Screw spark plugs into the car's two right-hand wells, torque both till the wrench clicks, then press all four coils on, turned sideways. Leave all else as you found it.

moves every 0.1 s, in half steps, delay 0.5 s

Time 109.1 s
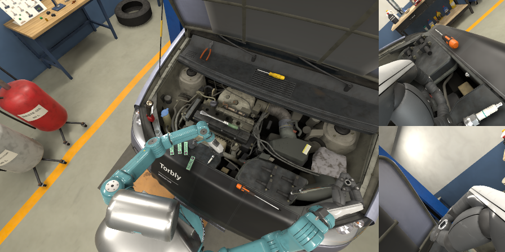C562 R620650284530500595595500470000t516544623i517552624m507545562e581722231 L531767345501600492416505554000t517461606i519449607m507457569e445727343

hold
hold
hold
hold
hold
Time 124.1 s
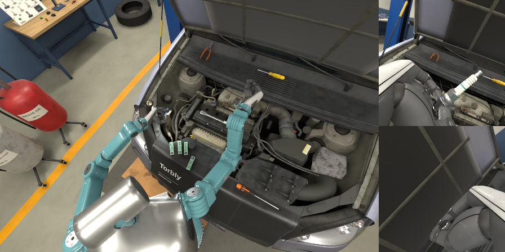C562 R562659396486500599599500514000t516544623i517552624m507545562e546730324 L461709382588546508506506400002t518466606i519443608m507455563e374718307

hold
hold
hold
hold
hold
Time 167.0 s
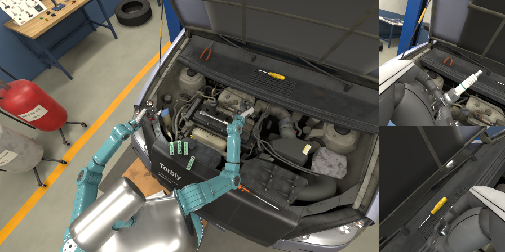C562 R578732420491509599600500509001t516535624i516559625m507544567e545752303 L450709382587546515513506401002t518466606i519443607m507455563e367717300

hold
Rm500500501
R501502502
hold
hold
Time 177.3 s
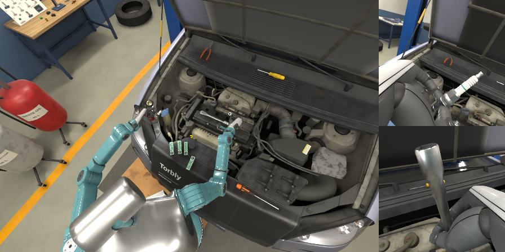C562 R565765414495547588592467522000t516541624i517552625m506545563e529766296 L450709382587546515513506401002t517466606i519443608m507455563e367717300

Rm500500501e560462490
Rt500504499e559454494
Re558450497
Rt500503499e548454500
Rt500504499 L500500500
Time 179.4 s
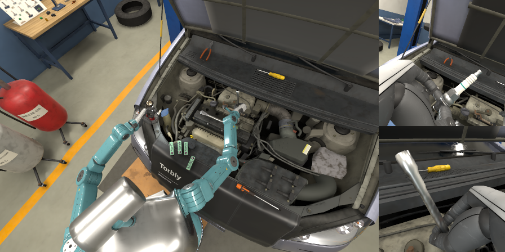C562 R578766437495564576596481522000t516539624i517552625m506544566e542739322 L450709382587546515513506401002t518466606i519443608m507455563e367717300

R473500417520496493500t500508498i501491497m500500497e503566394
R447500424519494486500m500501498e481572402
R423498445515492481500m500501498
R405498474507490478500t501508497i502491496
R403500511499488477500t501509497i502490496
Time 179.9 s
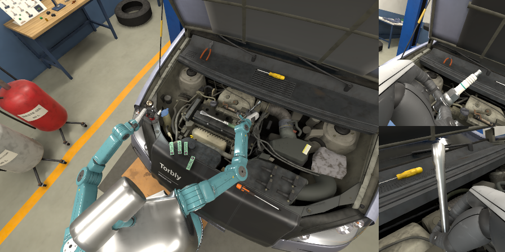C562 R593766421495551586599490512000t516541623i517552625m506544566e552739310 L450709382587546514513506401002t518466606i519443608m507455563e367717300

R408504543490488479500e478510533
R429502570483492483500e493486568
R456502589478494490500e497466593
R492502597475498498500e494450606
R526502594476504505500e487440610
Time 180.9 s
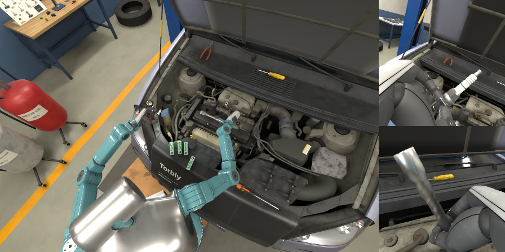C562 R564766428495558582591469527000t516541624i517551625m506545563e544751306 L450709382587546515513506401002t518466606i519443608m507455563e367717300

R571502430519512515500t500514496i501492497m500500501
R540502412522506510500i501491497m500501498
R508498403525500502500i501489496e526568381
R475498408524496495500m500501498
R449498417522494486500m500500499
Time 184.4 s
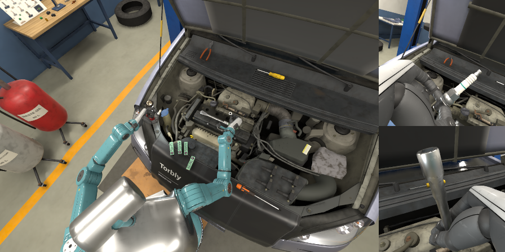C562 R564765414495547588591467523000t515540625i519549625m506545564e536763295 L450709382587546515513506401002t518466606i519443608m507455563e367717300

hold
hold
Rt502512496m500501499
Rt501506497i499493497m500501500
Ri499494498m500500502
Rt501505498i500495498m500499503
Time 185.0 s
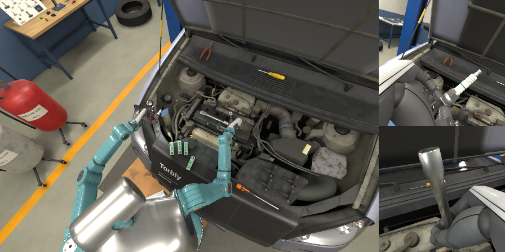C562 R564765414495547588592467523000t514542625i519551626m506545563e535763295 L450709382587546515513506401002t518466606i519443608m507455563e367717300

Rt501506498i501494498m500499503e511494498
Re532480494
Re547470493
Rm500500501e551462495
Rt501507497e551458498 Lt499494497
Ri501496498e543462500
Ri501497498
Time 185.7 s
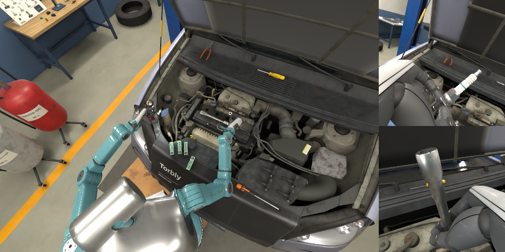C562 R564765414495547588592467523000t514540625i518550625m506544565e536763294 L450709382587546515513506401002t518466606i519443608m507455563e367717300

Rt500506498
Ri500498499
Ri500499499
Ri500499499
Ri500499499
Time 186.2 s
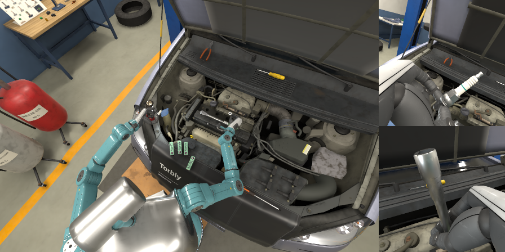C562 R565765414495547588591467523000t514539625i519549625m506544566e548754294 L450709382587546515513506401001t517466606i519443608m507455563e367717300

Rt500506497i500499499
Ri500500499
hold
R500500503t500506498
R492502533490498498500i501500499
R485502574480498496500i501500499
R504500595476502500500i501500499
R532500591474506507500t500507497i500499498m500500499
R565498571479510513500t500505498i500501499 Lt502494497i501506496
R586498550486514517500t500504498i500501499m501500500
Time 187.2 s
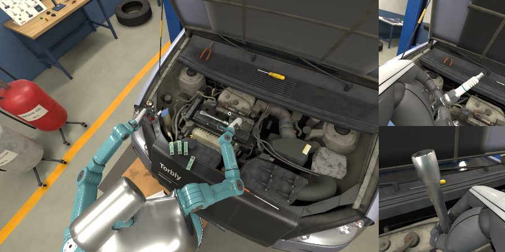C562 R564765414495548588591467523000t514538624i519548625m506544566e549753294 L450709382587546515513506401001t517466606i519443608m507455563e367717300

R595500515496516520500t500503499m500500501
R597500484503516519500t500501499i499501500m500500502e515464511
R588502449512514516500t500504500i499496499e542490463
R569500424519510515500t500509498i500491497
R531500414524504509500t501511498i501488496m500500498e546544398
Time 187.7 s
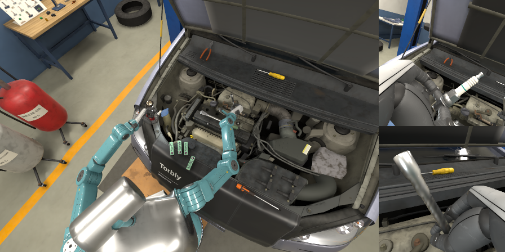C562 R572766436496563577594476525000t514540623i520550625m506544565e543743318 L450709382587546515513506401001t517466606i519443607m507455563e367717300

R503498412524500500500t501511497i501488496m500500497e524560391
R476500415522498494500t501511497e501570392
R450500422521494487500t500512497i498489496m500501498
R426498443515492481500
R408498471509490476500t501512496i498489495m500500499
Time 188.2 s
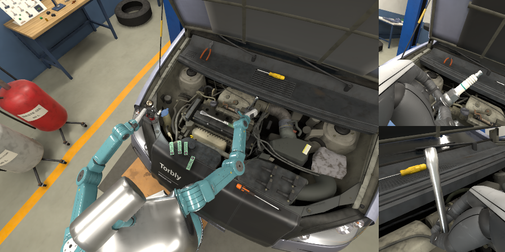C562 R593766426495556583599490513000t514541623i520551625m506544567e549737316 L450709382587546514513506401002t518466606i519443607m507455563e367717300

R402498506500488476500i499488495m500500499e465534491
R407502539492488478500e481510527
R427502569483490483500i500490496
R453502589477494489500t504511497i501488495
R488500596475498498500t504513497i502487495
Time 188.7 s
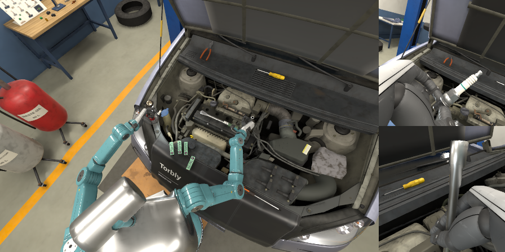C562 R581765408495542591597479515000t514542624i520550625m506545563e549754290 L450709382587546514513506401002t518466606i519443607m507455563e367717300

R521500594476504505500
R556500579478508511500t504513496
R581500556483512514500
R596498525492516518500
R600500492500516521500
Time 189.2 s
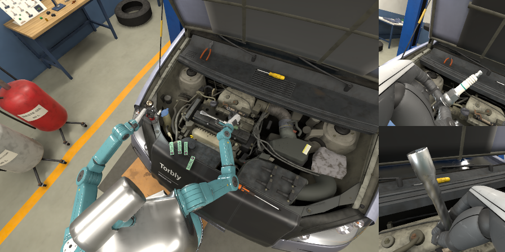C562 R563766422495553584591467526000t512542624i517550625m506545562e543756300 L450709382587546515513506401002t518466606i519443607m507455563e367717300

R592502459510514521500
R575502431517512517500e551514434
R543502415522506510500e546544401
R511500403525502502500e523570384
R481500402524498495500t500514495e498580382
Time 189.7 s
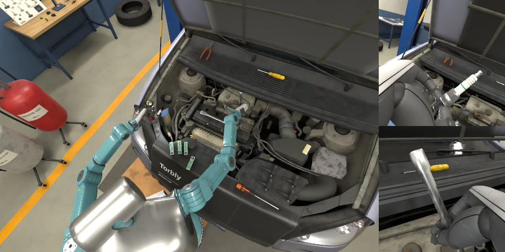C562 R580766437496564577596482520000t513543625i519551626m506545562e539740324 L450709382587546515513506401002t518466606i519443607m507455563e367717300

R452500415524494487500e476578394
R426498440517490480500e459570419
R409498468509490476500e451556450
R403498505499490477500e457536487
R408500538490488479500
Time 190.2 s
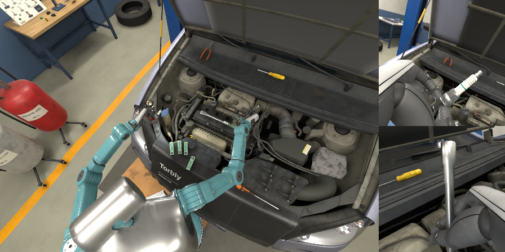C562 R592765418495549587599489512000t515541625i519550626m506545562e548746307 L450709382587546514513506401002t518466606i519443607m507455563e367717300

R426500567483490483500
R454502588478494490500t504512496 Li501505498
R488502596476498497500
R522502595474502504500
R554500580478508511500
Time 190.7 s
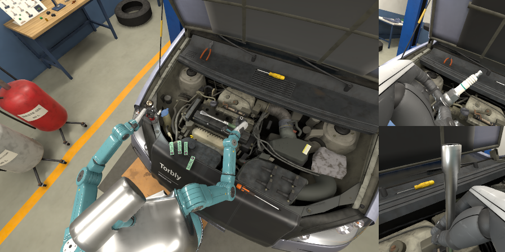C562 R571765409495543590594471519000t512543625i519550625m506545562e539762290 L450709382587546515513506401002t518466606i519443607m507455563e367717300

R581498556485514516500
R595498523492516518500
R601500491500516521500
R592502459510514521500e538482480
R575502431517512517500
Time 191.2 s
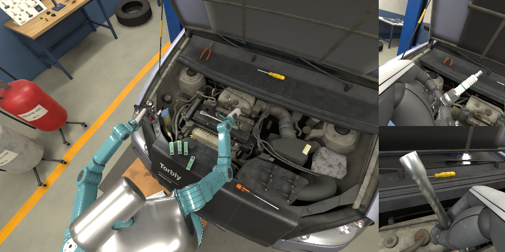C562 R566766432495561579592472527000t512543625i519550625m506545562e537754312 L450709382587546515513506401002t518466606i519443607m507455563e367717300

R546502412522506510500
R514502403525502502500
R479500404524498495500t500514495
R449500414524494487500
R425498438515490481500
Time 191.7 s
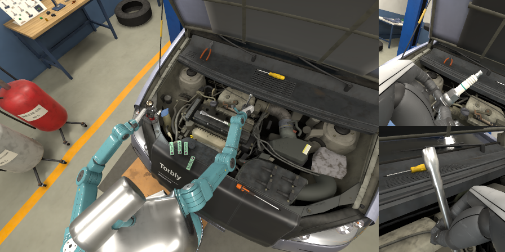C562 R589766432495560580598488515000t514542625i519550625m506545562e540740324 L450709382587546515513506401002t518466606i519443607m507455563e367717300

R409498468509488476500
R403496505500488476500e457532487
R408498538492490478500e470512524
R433500545488492484500
R467502526t504511497i500489496
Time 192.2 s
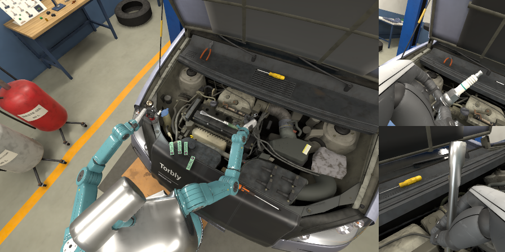C562 R586765410495543590598483513000t514542625i519550625m506545562e543757296 L450709382587546514513506401002t518466606i519443607m507455563e367717300

Rt504510497i500490496
Rt504506499i500494498m500500501
Rt504509498i500494498m500499502
Rt504512496i500493497e513494497
Ri501492497m500500501e536480492
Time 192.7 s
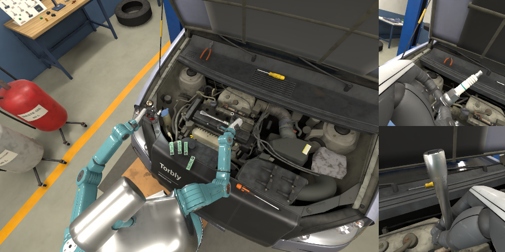C562 R565765414495547588592467523000t512543624i519550625m506545562e534764294 L450709382587546515513506401002t518466606i519443607m507455563e367717300

Rt504511497e553468491
Rt504509498e559460494
Rt504510497e558454497
Rt504507498i501493498m500500501e555448499
Rt504508497i501492497e542454503
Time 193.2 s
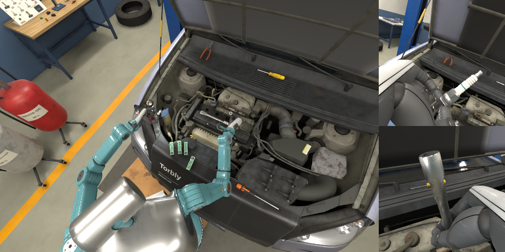C562 R564765414495547588591467523000t512542625i517550625m506544564e535764295 L450709382587546515513506401002t518466606i519443607m507455563e367717300

Rt504509497i501491497
Rt504512497
Rt504513496m500500499
hold
Ri501492497
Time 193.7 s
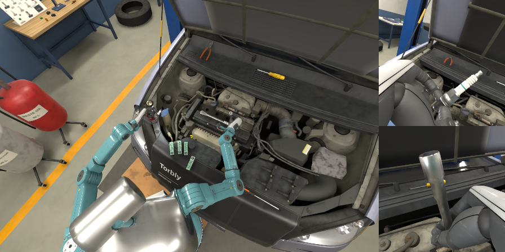C562 R564765414495547588591467523000t512541625i517550625m506545564e549753294 L450709382587546515513506401002t518466606i519443607m507455563e367717300

R494500527493498498500i502491497m500500499
R484502567483498496500i502490496
R498502592476502500500
R526502594474504504500t504513496i501489496
R559498576478508511500t505515495
R583498555485514516500t505516495
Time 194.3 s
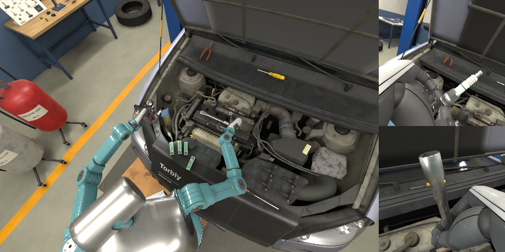C562 R564765414495548588591467523000t511541625i517550625m506545563e551750294 L450709382587546515513506401002t518466606i519443607m507455563e367717300

R595498523493516519500t505515496i502490496
R597500489502516520500
R589502456511514519500e539486471
R573502428519512515500t503515495i501489495e562506428
R541504416521506508500e556530403
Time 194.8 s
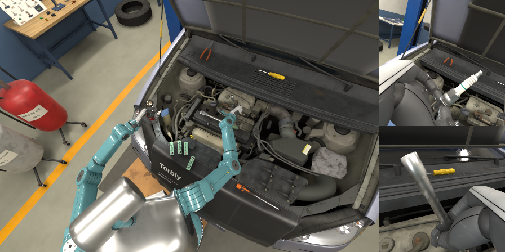C562 R571766435496563577594475525000t511540625i517548625m506545563e545741317 L450709382587546515513506401002t518466606i519443607m507455563e367717300

R511502416521500503500e535550395
R489500417521496497500
R461500422521494490500
R435498432518492481500
R414498456511490477500e462560438
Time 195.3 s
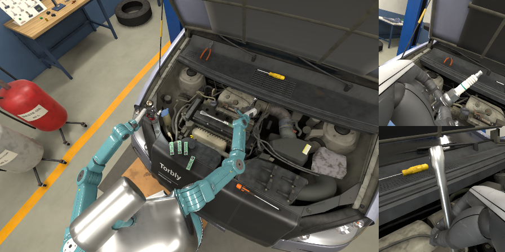C562 R592766427495557582599490512000t513540626i518549625m506545562e549736317 L450709382587546514513506401002t518466606i519443607m507455563e367717300

R404498488503490476500t503514496i502488495e465540472
R406498526494490478500e475518514
R418500556487490482500t504512496i501487495e487498549
R444500581480492486500t503510497i498489496e496476581
R473502593475496493500i496493497e495460600
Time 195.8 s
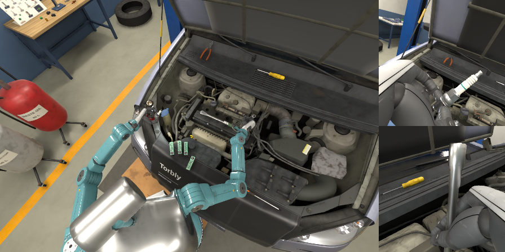C562 R583765408495542590597480515000t512541625i518549625m506545562e552751291 L450709382587546514513506401002t518466606i519443607m507455563e367717300

R509502596474502501500t504511497i497493497e490446607
R541502586475506508500t507514496i500492497
R574500566481510514500
R591500540487514519500
R599500504497516521500i502491496
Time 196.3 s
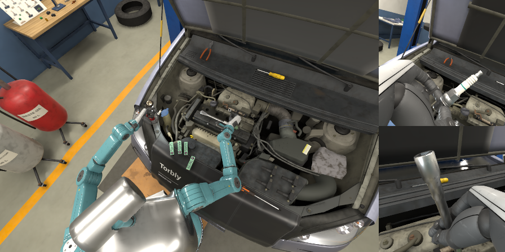C562 R563765420495552585591467525000t511543625i520546624m506545562e546754298 L450709382587546515513506401002t518466606i519443607m507455563e367717300

R598502473507516520500
R583504440514512517500t506514495
R561504420521508511500
R526504408524502506500e539556389
R498502403526498499500 Lt502493496i501505498
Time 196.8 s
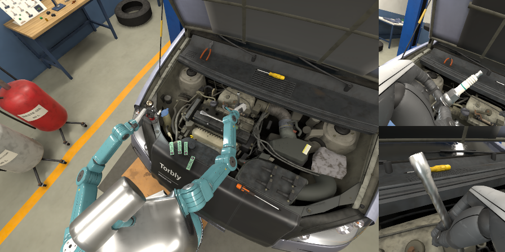C562 R577766437496565576596481522000t510541625i517547624m506545561e541740323 L450709382587546515513506401002t518466606i519443607m507455563e367717300

R465502408523496490500
R440500422520492483500t503515496
R417498451513490478500
R405496482506490476500e457546466
R406498521496490477500
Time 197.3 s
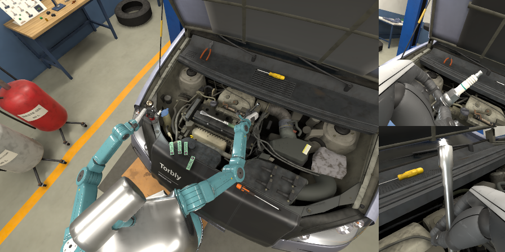C562 R592765421494551586599490513000t512541625i519547624m506545562e550743310 L450709382587546514513506401002t518466606i519443607m507455563e367717300

R417500551486490481500
R442500577478492487500
R470502593475496493500t505512496
R506502595474500501500
R538502589475506508500
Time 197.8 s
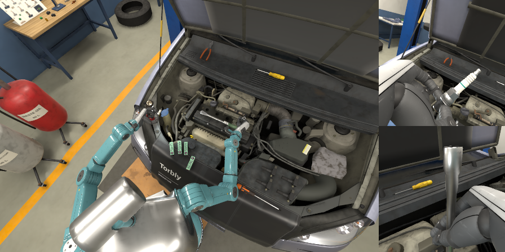C562 R573765408495542591594472518000t510543625i519547624m506545562e542760289 L450709382587546514513506401001t519466606i519443608m507455563e367717300

R569500567481510514500
R584498544488512516500
R560500520494510511500
hold
R504500499
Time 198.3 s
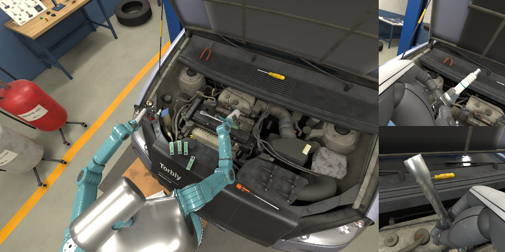C562 R564766430495559580592470527000t509544624i519547624m506545562e539754309 L450709382587546515513506401001t519466606i519443608m507455563e367717300

hold
R509500498501502502500
R541500486505506509500 Lt500494497
R574502470508512515500
R582504444513512518500e547504454
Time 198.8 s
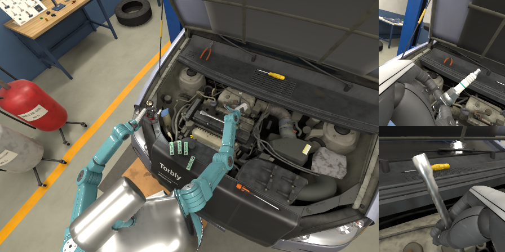C562 R577766438496565576596480522000t510543625i519547624m506545562e537741325 L450709382587546515513506401001t519466606i519443608m507455563e367717300

R562506422520508514500t503513496e552532417
R527504407524502506500e531566393
R498502401526498499500i500492497
R465502406523496490500
R446500423518494484500
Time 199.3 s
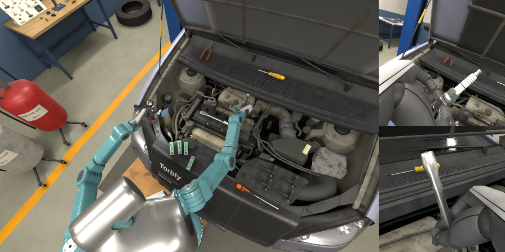C562 R587765434496561579598487516000t511542625i519547624m506545561e539739324 L450709382587546515513506401001t518466606i519443608m507455563e367717300

R459498453511494488500t500515495i501490496
R484496482
hold
hold
R458496494499496487500
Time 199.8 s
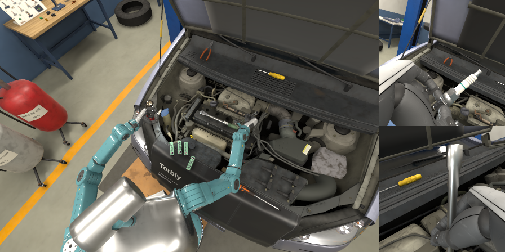C562 R587765412495544590598485513000t512540625i518548625m506545561e545755299 L450709382587546514513506401001t518466606i519443608m507455563e367717300

R416496499499492477500
R405498522493490477500e464522508
R416498553487490479500e483500539
R441500578478492484500t504515495
R468502594475496493500
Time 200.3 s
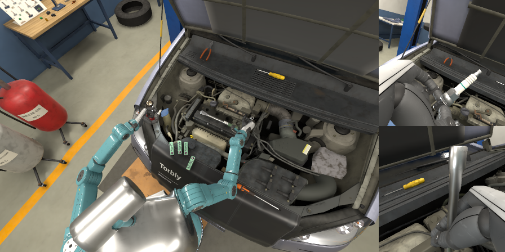C562 R583765408494541591597481515000t511540625i518547624m506545561e541760292 L450709382587546515513506401001t518466606i519443608m507455563e367717300

R506500595474500501500
R533500586476504505500i501491496
R532500552484504506500
R514500517
hold
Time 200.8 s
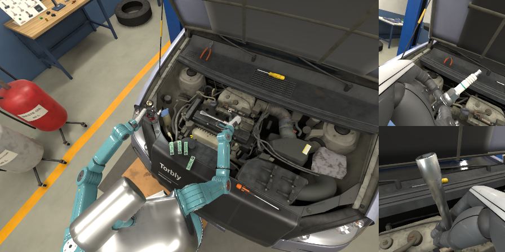C562 R563765420495552586591467525000t508543624i518546624m506545562e534763298 L450709382587546515513506401001t518466606i519443608m507455563e367717300

hold
hold
Li501506497
R522500507498504504500
R559502525494510511500
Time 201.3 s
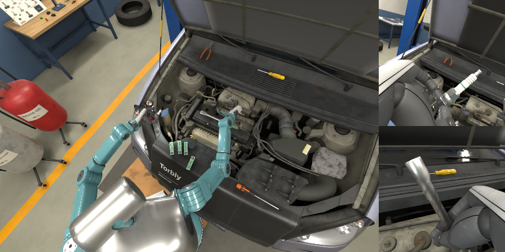C562 R567766434495563578592473527000t508543624i517546624m506545562e534751318 L450709382587546515513506401001t518466606i519443608m507455563e367717300

R589502520495514518500
R598502494500516521500t504513496
R592502459509514519500
R575502431517510514500
R546504412524506509500e543554404
R515504402525502502500
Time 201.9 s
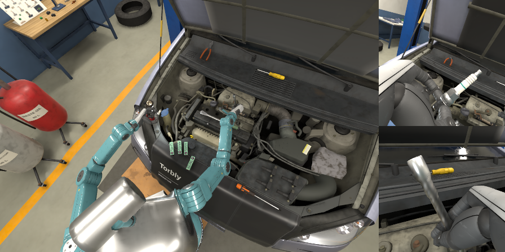C562 R572766436496564577594477524000t508542624i517547624m506545562e534747322 L450709382587546515513506401001t518466606i519443608m507455563e367717300

R498502416520498498500
R497500454
R499498487
hold
hold
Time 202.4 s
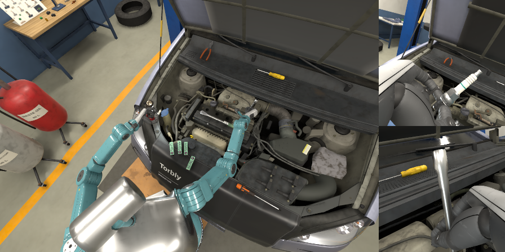C562 R592765426495555584599490513000t511540625i517547624m506545561e542746315 L450709382587546514513506401001t518466606i519443608m507455563e367717300

R468498470506496489500
R434496446514492483500
R413498452510490478500
R403498484505488475500
R405500522495488476500t503516495e464522502
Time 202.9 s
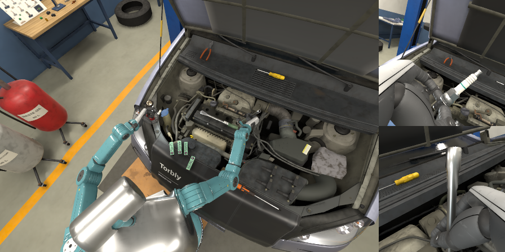C562 R592765415494547588599489512000t511539626i517546624m506545561e543754303 L450709382587546514513506401001t518466606i519443608m507455563e367717300

R416500553484490479500
R441500578480492486500t505514496
R466500586478494493500
R486500557483498496500
R497500521
